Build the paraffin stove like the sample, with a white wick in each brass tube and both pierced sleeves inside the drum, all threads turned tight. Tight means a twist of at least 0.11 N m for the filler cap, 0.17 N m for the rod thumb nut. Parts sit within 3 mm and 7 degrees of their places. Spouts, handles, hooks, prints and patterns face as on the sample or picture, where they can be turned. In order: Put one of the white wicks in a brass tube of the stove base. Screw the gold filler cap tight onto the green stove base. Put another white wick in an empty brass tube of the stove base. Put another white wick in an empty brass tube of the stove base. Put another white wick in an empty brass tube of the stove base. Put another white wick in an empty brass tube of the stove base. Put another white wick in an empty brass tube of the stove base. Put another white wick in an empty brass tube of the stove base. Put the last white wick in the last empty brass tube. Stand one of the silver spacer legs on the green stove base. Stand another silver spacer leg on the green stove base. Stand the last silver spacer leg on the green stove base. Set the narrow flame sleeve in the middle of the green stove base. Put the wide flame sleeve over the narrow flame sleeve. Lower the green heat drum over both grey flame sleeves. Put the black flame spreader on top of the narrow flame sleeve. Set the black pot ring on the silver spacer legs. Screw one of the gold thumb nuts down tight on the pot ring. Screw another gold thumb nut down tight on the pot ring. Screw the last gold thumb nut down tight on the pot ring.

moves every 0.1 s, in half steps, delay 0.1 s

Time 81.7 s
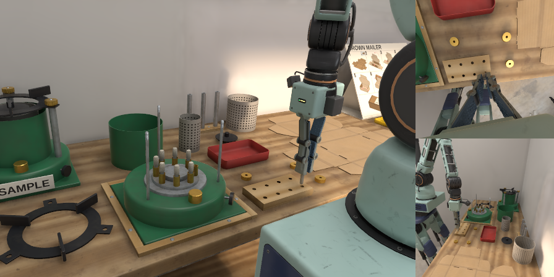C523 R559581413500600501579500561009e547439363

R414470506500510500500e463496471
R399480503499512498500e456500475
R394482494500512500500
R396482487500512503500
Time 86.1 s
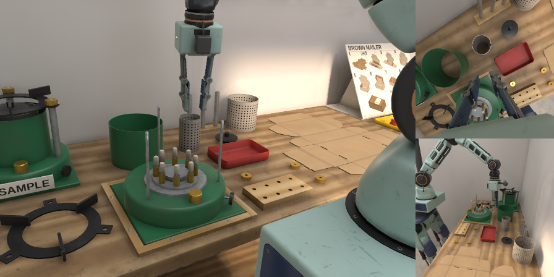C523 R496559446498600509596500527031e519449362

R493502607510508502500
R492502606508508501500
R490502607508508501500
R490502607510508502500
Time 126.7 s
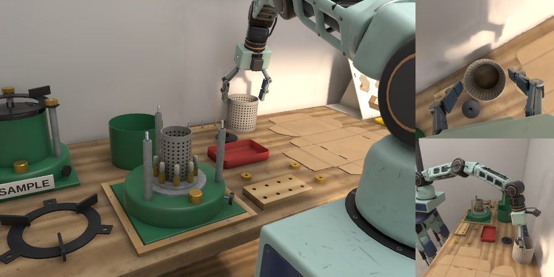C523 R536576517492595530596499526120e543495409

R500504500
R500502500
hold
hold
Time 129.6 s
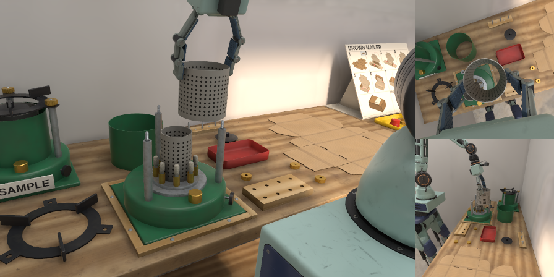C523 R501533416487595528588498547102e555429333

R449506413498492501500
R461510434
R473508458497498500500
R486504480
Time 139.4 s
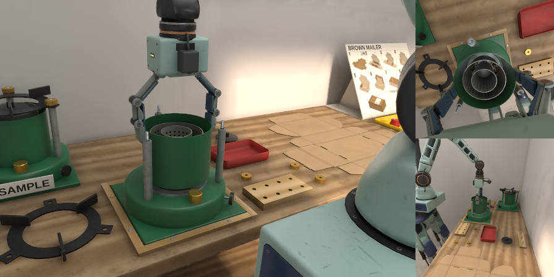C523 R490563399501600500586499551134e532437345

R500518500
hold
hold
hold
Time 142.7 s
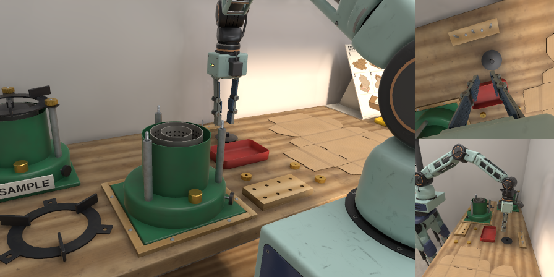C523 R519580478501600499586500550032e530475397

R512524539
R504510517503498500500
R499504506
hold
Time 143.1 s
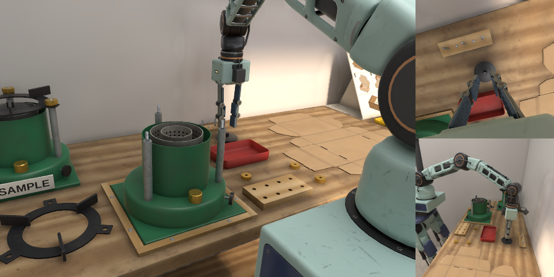C523 R522585485501600499586500551032e533486403

hold
R501508502
R503518503
R503526503
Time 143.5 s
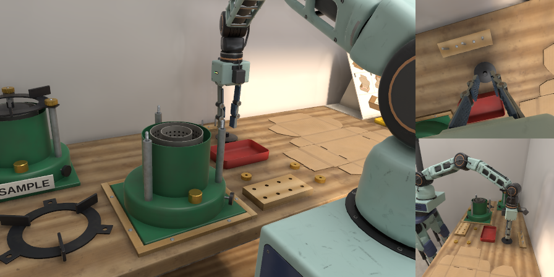C523 R522586486501600500586500551032e533487403

R500526503
R500522500
R500516500500500500468
R500508500
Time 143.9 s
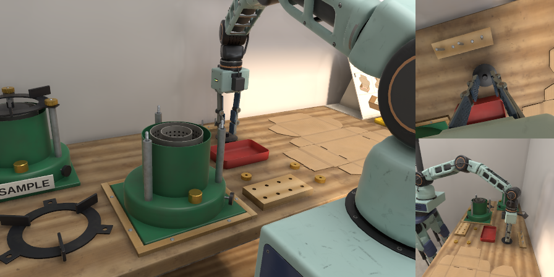C523 R522592486501600500586500551032e533490405

hold
hold
R500500500
hold
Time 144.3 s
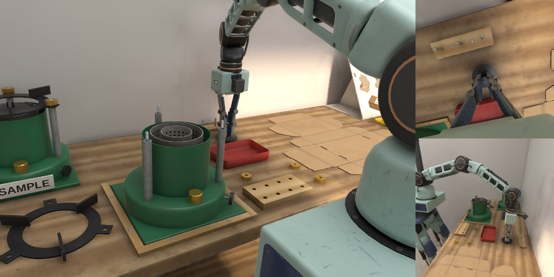C523 R522592486500600500586500551013e533490405

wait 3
R499484496e491488492
R496468485
R487452462
R480446438
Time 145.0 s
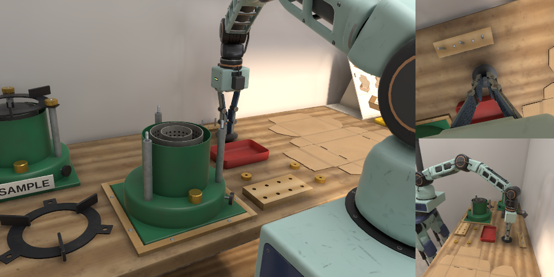C523 R521589485500600500586500551013e532487403

R473440424
R472444419
R471446418497502500500
R471448418
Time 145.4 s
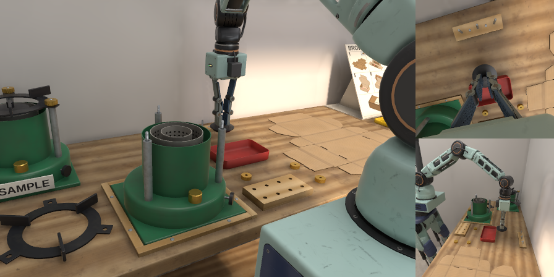C523 R515577469500600501586499551013e528468391

R472446416
R472448419
R471448418
R471446418
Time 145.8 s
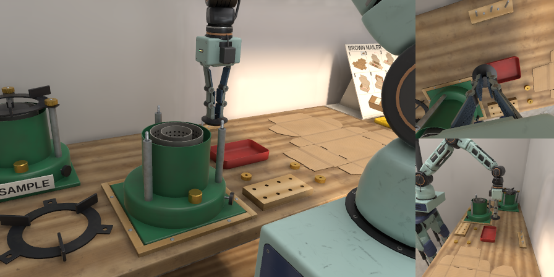C523 R509566452500600500586500551013e527453376

R469446419
R469448419
R470450416
R470454416497500500500
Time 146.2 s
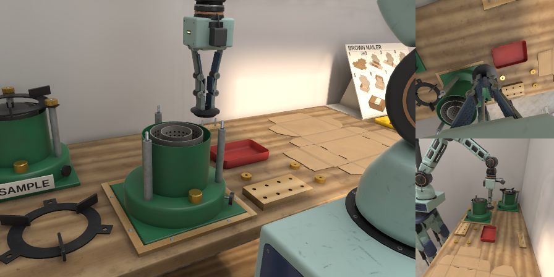C523 R502554433501600500586499551013e530443361

R468472412
R466492409
R466506409
R468512412498500501500
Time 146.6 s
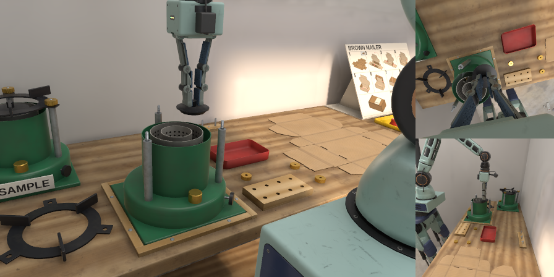C523 R496548414501600500586499551013e535436348

R475512432
R486508457
R492504481
hold
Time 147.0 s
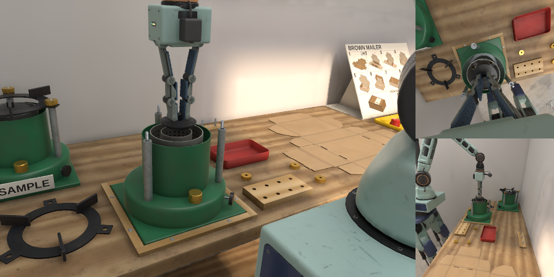C523 R490550399501600500586500551013e537434342

hold
hold
R501508502
R498518501
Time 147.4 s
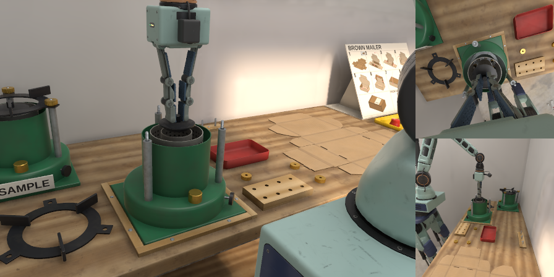C523 R490550399500600499586500551013e537434342

R498520501
R500516500
R500508500
hold
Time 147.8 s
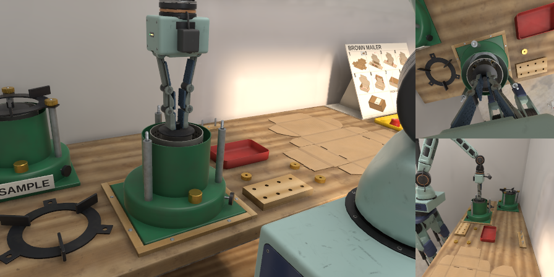C523 R490554399500600499586500551013e535434343

hold
R500502500499500498514
hold
hold
hold
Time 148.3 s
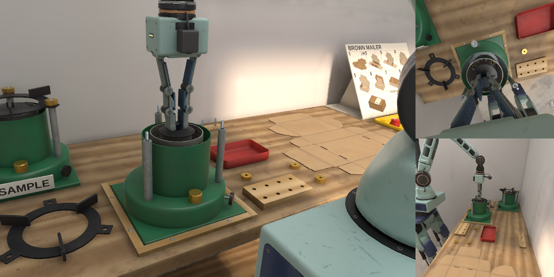C523 R490554399501600499586500551013e535435343

hold
hold
R500490500
R500476500
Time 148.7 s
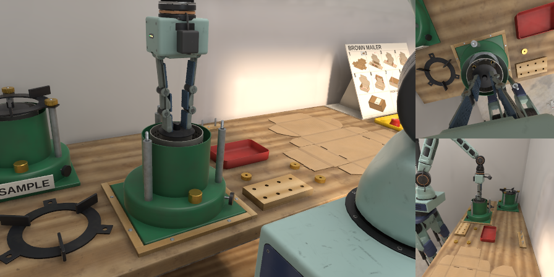C523 R490554399501600499586500551027e535435343

R489464496
R470462489
R445474478500500500497
R425498466
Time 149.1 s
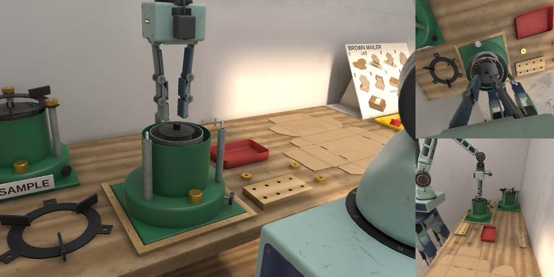C523 R487548398501600499586500551027e537434341

R417520457
R418534451501500502500
R429546452e450520490
R442560452
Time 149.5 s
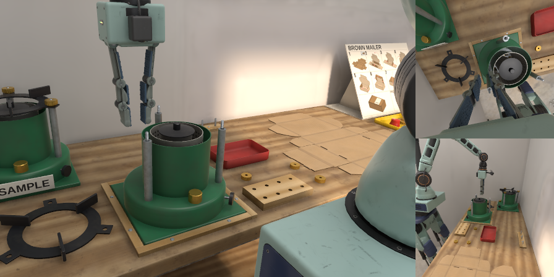C523 R470550389501600499586499551024e528437341

R446570451
R452570451
R457570448501500502500
R460570445
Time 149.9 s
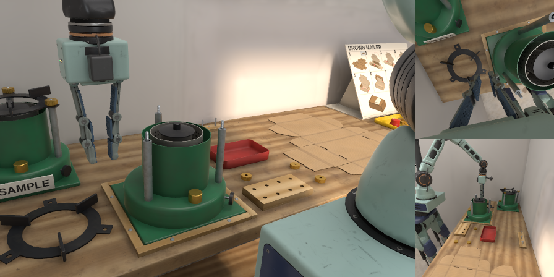C523 R458565378501600499586500551024e516443340

R461572444
R464570444
R473558452501500502500
R482542466
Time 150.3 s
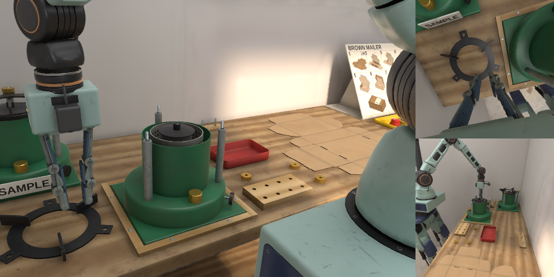C523 R449581366501600499586499551024e505450337

R491522479
R496508493
hold
hold
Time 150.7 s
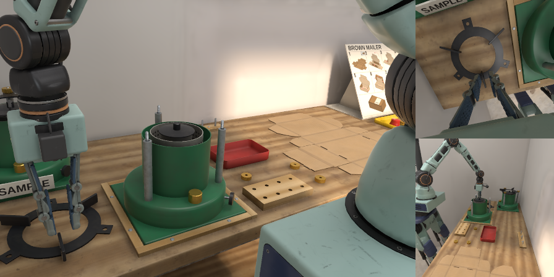C523 R446587361500600500586500550024e501453335

R495510494
R488518489
R491526492
R499526498
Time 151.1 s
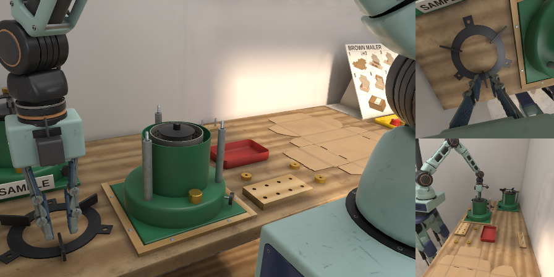C523 R445589359500600500586500550024e500455335

R501524502
R501520502500500500476
R500512500
R500506500
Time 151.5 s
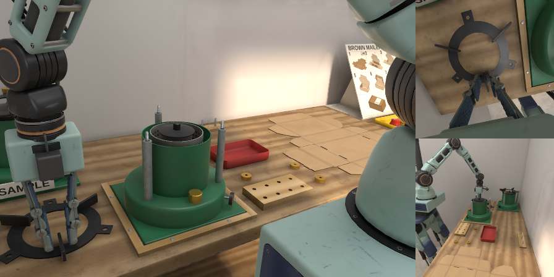C523 R445594359501600500586500550024e497458335

hold
hold
hold
hold
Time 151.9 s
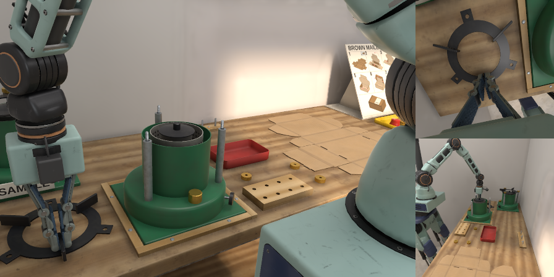C523 R445595359501600500586500550005e497458336

hold
R501484502
R501464504
R500434510
R504410515
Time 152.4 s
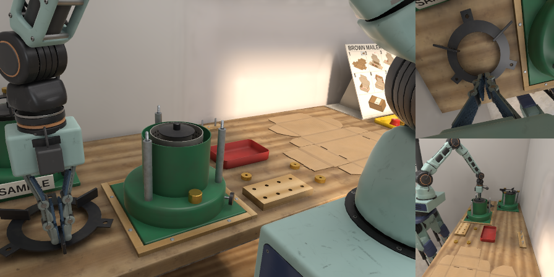C523 R445590360501600499586500550005e499456335

R510402525
R517406536
R519410542500500500500
R520412543
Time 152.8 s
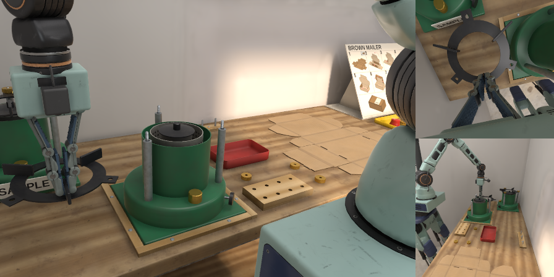C523 R448569366500600500586500550005e509447335

R524410542
R531414544
R542432551
R558450558500500500500
